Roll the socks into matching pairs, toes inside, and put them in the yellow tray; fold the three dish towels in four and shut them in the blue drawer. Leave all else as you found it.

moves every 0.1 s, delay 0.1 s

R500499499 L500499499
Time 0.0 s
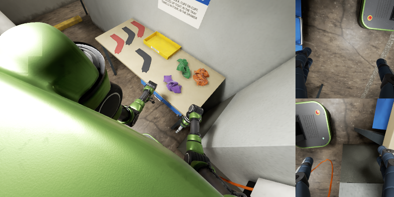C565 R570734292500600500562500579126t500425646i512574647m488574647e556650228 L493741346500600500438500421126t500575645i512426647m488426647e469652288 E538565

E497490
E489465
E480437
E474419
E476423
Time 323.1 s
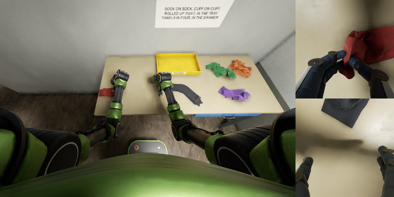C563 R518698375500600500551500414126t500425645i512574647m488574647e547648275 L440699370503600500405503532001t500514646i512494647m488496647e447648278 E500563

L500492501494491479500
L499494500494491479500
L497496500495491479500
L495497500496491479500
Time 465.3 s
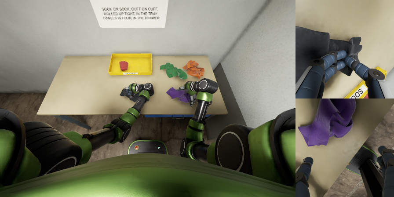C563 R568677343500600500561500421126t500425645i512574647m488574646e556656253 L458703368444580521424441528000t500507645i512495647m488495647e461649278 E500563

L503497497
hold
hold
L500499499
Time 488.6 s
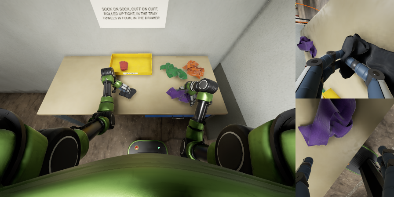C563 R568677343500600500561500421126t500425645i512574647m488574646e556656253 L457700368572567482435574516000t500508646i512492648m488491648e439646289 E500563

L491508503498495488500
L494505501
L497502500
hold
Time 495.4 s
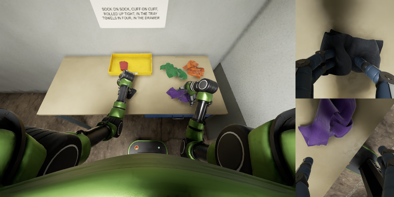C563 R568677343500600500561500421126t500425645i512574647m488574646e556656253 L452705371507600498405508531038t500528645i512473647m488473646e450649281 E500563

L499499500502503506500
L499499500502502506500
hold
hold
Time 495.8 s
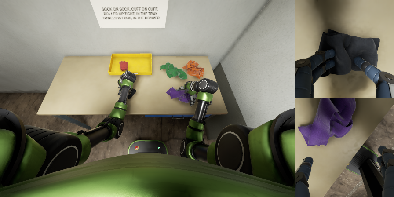C563 R568677343500600500561500421126t500425645i512574647m488574646e556656253 L452704371501600500406501534038t500528645i512473647m488473646e451650281 E500563

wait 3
Li500501500
hold
hold
L500496499t500503500i500498500m500497500
L500492498501500501500i500497500
L502487498501500502500
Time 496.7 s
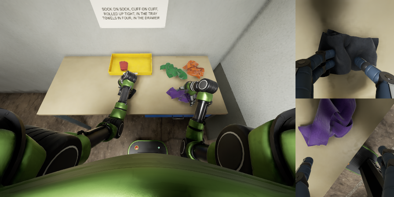C563 R568677343500600500561500421126t500425645i512574647m488574646e556656253 L452704371500600500406500534038t500528645i512473646m488473646e451650281 E500563

L504484497501501503500i500498500
L507484497502502504500
L510486496502503506500
L515489494503505508500
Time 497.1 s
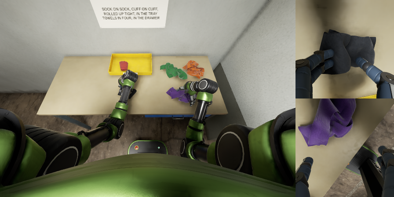C563 R568677343500600500561500421126t500425645i512574647m488574646e556656253 L453700371497600501406497535043t500531645i512470647m488470646e452650280 E500563

L520492493504506509500
L522495493504506510500
L522499492504504510500
L520503492504503509500
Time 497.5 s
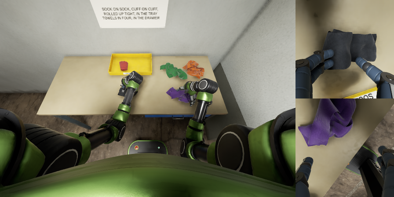C563 R568677343500600500561500421126t500425645i512574647m488574646e556656253 L458697369488599505409487540043t500531645i512470647m488470646e454651277 E500563

L518506491504501509500
L515507492504501507500
L511507493503500506500
L507505495
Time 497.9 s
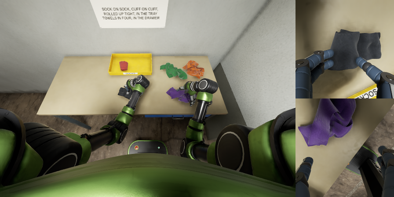C563 R568677343500600500561500421126t500425645i512574647m488574646e556656253 L464699367479597510412477541043t500531645i512470647m488470646e456651275 E500563

L503503497501500502500
hold
hold
hold
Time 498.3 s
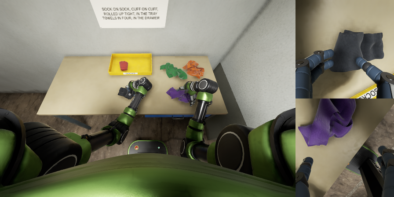C563 R568677343500600500561500421126t500425645i512574647m488574646e556656254 L465700366476596511413473541043t500531645i512470647m488470646e457651275 E500563

L501501498
L502503497500500501500
L504505495501500501500
L505507494501500502500
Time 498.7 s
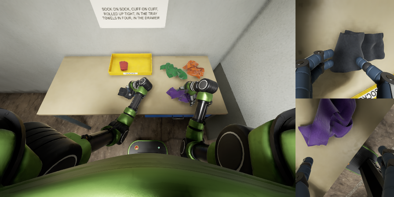C563 R568677343500600500561500421126t500425645i512574647m488574646e556656253 L466701366475596511413473541043t500531645i512470647m488470646e457651275 E500563

L505509495501500502500
L505511496501500502500
L503511497
L502511498501500501500
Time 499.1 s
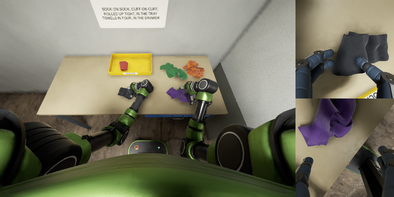C563 R568677343500600500561500421126t500425645i512574647m488574646e556656254 L467704365473596512413470540043t500531645i512470647m488470646e458651274 E500563

L500510498
L500509499
L500508499
L500506499
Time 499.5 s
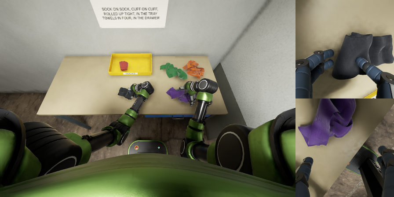C563 R568677343500600500561500421126t500425645i512574647m488574646e556656253 L468707365472595513414469540043t500531645i512470647m488470646e458651274 E500563

hold
hold
hold
L499500499
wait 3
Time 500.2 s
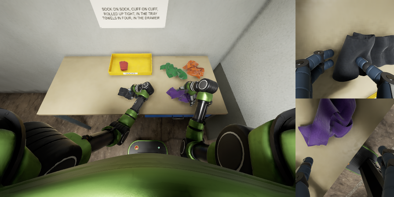C563 R568677343500600500561500421126t500425645i512574647m488574646e556656254 L468708365472595513414469540043t500531645i512470647m488470646e458651274 E500563

Lt500499501
L499500499501500501500t500495500i500505500m500505500
L498499500501500503500
L497500500502500505500t500495500i500505500
L497499501503500506500t500495500i500505500m500505500
L497500500503500507500t500495500i500505500m500504500
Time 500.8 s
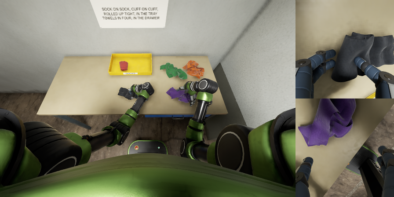C563 R568677343500600500561500421126t500425645i512574647m488574646e556656254 L467708365470594514414467540035t500527645i512474647m488474646e459651274 E500563

L496500500503500507500t500495500i500505500m500504500
L496500500503500507500t500495500i500505500m500504500
L496500501504500507500t500495500i500505500m500504500
L496501501504500507500t500495500i500505500m500504500
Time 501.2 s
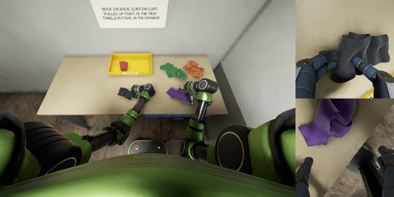C563 R568677343500600500561500421126t500425645i512574647m488574646e556656254 L466708365463591517417460539025t500522646i512480647m488479646e460651275 E500563

L496501501504500507500t500494500i500505500m500505500
L496501500503500506500t500494500i500505500m500505500
L496500500t500494500i500505500m500505500
L496500500501500503500t500493499i500505500m500505500
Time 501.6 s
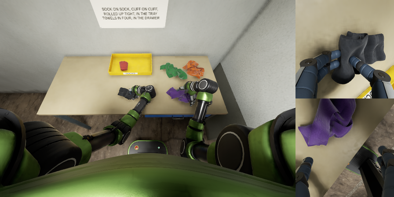C563 R568677343500600500561500421126t500425645i512574647m488574646e556656254 L465708366456588520421452537016t500517646i512485647m488483647e461650275 E500563

L496499501t500493499i500506500m500506500
L496499501501500502500t500497499i500506500m500506500
Li500507499m500507499
L497499500501500501500i500508499m500508499
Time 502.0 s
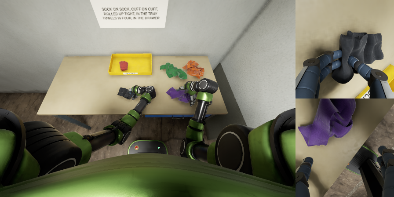C563 R567677343500600500561500421126t500425645i512574647m488574646e556656254 L464708366454586521422449536010t500514647i512488648m488486648e461650275 E500563

Li500508499m500508499
Lt500497499i500508499m500507499
Li500509499m500508499
Li500508498m500508498
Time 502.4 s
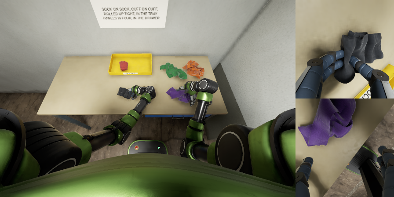C563 R568677343500600500561500421126t500425645i512574647m488574646e556656254 L464708366453586522422448536008t500516647i512492648m488490648e461650275 E500563

Li500505498m500509499
Lt500491497i500508496m500507497
Lt500482492i500515493m500513493
Lt500473487i500521489m500519489
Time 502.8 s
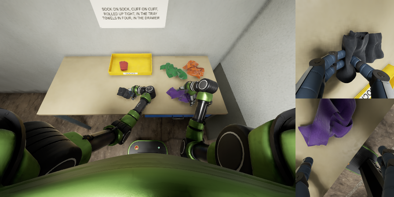C563 R568677343500600500561500421126t500425645i512574647m488574646e556656254 L464708367453586522422448536007t500518647i512494648m488493648e461650275 E500563

Lt500471486i500523488m500521489
Lm500520489
Lt500473486
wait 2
L499497500499500498500
L498495500498499495500
L497492500496499490500
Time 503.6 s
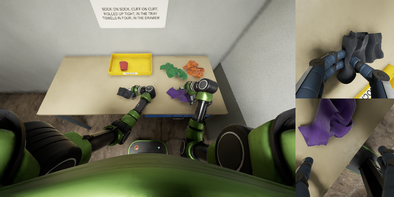C563 R568677343500600500561500421126t500425645i512574647m488574646e556656254 L464708367454586521422449536005t500516646i512494648m488494647e461650275 E500563

L496490500494499487500
L494487501493499484500
L493486502492499482500
L492486502492499481500
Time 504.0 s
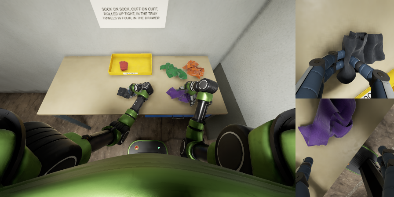C563 R568677343500600500561500421126t500425645i512574647m488574646e556656254 L463705367466593515415462538005t500516646i512494648m488493647e458651275 E500563

L492487503491498480500
L491487503492498480500t500474487
L491487503492498480500
L490488503492498481500
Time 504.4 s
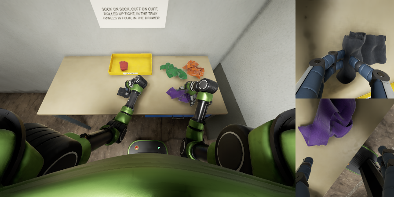C563 R568677343500600500561500421126t500425645i512574647m488574646e556656254 L461701368489599505409487538004t500515645i512494649m488493648e454651276 E500563

L489489503492498481500
L488489504492497481500
L487491504492497480500
L486492504493497480500
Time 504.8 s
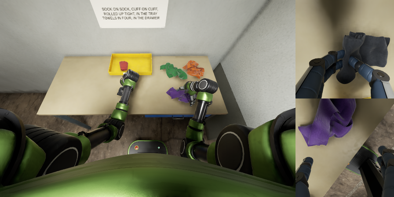C563 R568677343500600500561500421126t500425645i512574647m488574646e556656253 L458698369506600497407507537004t500515645i512493649m488493648e452650279 E500563

L485494504493497480500
L485496504493497480500
L485498504493497480500
L485499504493497480500
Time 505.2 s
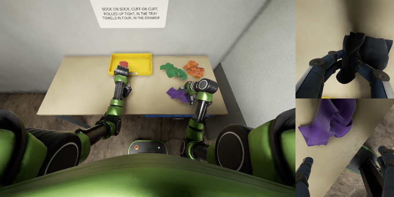C563 R568677343500600500561500421126t500425645i512574647m488574646e556656253 L454697370528596490410529532004t500514645i512493649m488492648e448649283 E500563

L484501504494497480500
L483502504494496480500
L482502504494496480500
L482503504494496480500
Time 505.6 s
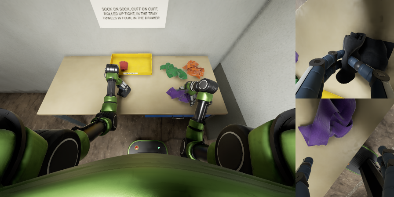C563 R568677343500600500561500421126t500425645i512574647m488574646e556656253 L450697371548587485417550526004t500514645i512493649m488492648e443647288 E500563

L482503504494496480500
L482506504494496480500
L482508504495496480500
L483510504495497480500
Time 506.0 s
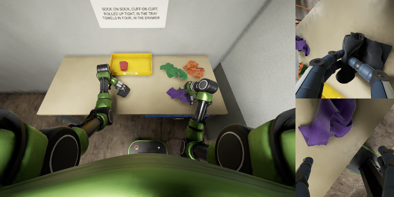C563 R568677343500600500561500421126t500425645i512574647m488574646e556656253 L445698373566573482429568519003t500513644i512493649m488492648e437643293 E500563

L484512504496497482500
L486511503496497485500
L489509502497497488500
Lt500477489
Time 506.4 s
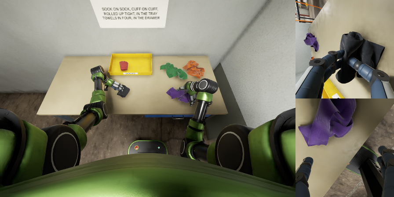C563 R568677343500600500561500421126t500425645i512574647m488574646e557656253 L441702374579558481443581513003t500513644i512493649m488492648e430638300 E500563

L497503500
hold
hold
hold
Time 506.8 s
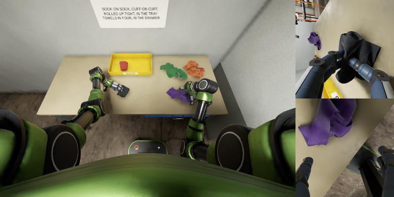C563 R568677343500600500561500421126t500425645i512574647m488574646e557656253 L440703375582554482447584512003t500513644i512493649m488492648e427636302 E500563

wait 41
L501499500502501505500t500481491i500520489m500517491
L501499500503502511500t500496497i500502495m500501496
L502500500504503517500t500512501i500485498m500485499
L501500500505503520500t500517502i500485498m500483499
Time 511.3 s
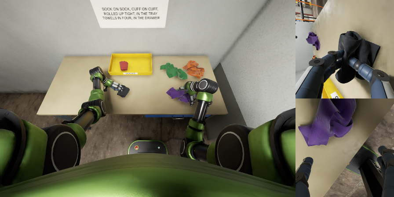C563 R568677343500600500561500421126t500425645i512574647m488574646e557656253 L440703375580558482444582513004t500513644i512492649m488491648e428637301 E500563

L502500500505503521500t500518502i500479498m500480499
L501500500506503521500t500510501i500487499m500488500
L502500499506503521500t500503500i500493500m500495500
L501500499506503521500
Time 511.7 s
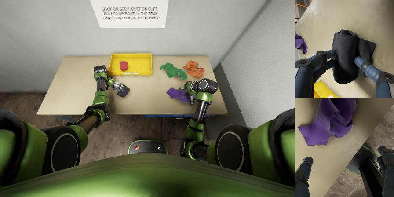C563 R568677343500600500561500421126t500425645i512574647m488574646e556656253 L440704375565574483428567519040t500530646i512473646m488472646e434641297 E500563

L501500499506504520500m500501500
L501499500506504519500i500501500
L500499500506504517500
L500499500506503517500
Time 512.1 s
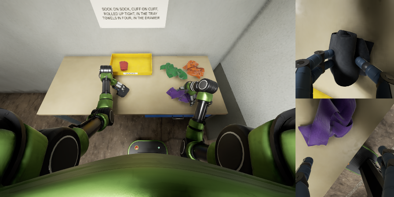C563 R568677343500600500561500421126t500425645i512574647m488574646e556656253 L439704375546587486416548526042t500530646i512471647m488471647e439644293 E500563

L500500499506503516500
L500500499506503516500
L501500499506503516500
L501500500505503516500
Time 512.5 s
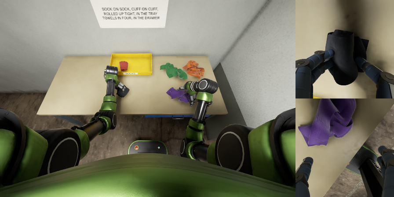C563 R568677343500600500561500421126t500425645i512574647m488574646e556656253 L439704375530595490410531531041t500530646i512471647m488471647e442646289 E500563

L500499500505503513500
L499499500504503510500
L499499500503503507500
L499499500503504506500
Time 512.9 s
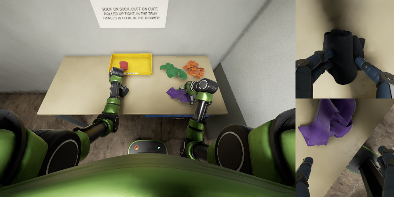C563 R568677343500600500561500421126t500425645i512574647m488574646e556656253 L439704376515599494408516535041t500530646i512471647m488471647e445648286 E500563

L499499500502504506500
L498499500502503506500
L498499500503503506500m500501500
L499499500503503506500i500501500
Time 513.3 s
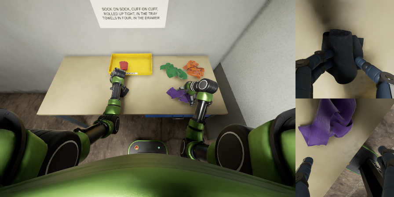C563 R568677343500600500561500421126t500425645i512574647m488574646e556656253 L438704376508600496408509539041t500530646i512471647m488471647e446648285 E500563

hold
hold
hold
hold
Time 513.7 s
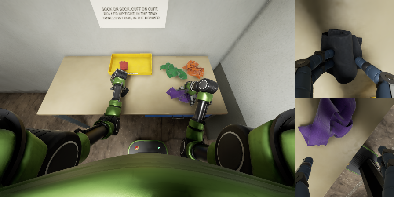C563 R568677343500600500561500421126t500425645i512574647m488574646e556656253 L438704376503600499409503542041t500530646i512472647m488472647e446649283 E500563

L499496500498500496500t500504500i500496500m500496500
L499493500496500492500t500512500i500486500m500486500
L499490500495500488500t500520500i500475499m500474499
L500490499494500487500t500525500i500471499m500472499
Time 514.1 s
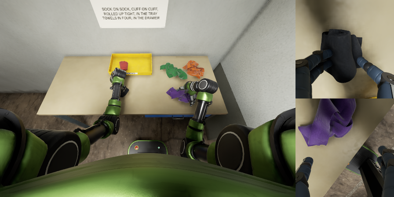C563 R568677343500600500561500421126t500425645i512574647m488574646e556656253 L438703377507600497409508542055t500537646i512465647m488465647e446648284 E500563

L500490498494500486500t500522500i500477500m500478500
L501490499494500487500i500488500m500488500
L502492498
L503495498
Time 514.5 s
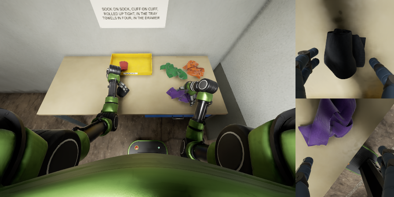C563 R568677343500600500561500421126t500425645i512574647m488574646e556656253 L438700376522597490412525541105t500561646i512439647m488439647e443646288 E500563

L503497497
L503498497500500501500
L504499497
L504499497501500502500
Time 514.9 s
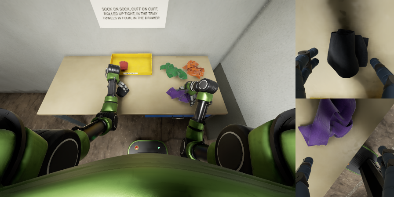C563 R568677343500600500561500421126t500425645i512574647m488574646e556656253 L439699376523597489412526540105t500562646i512439647m488439647e443646288 E500563

L504499498
L504499497501500502500
L504499497
L504500497501500502500
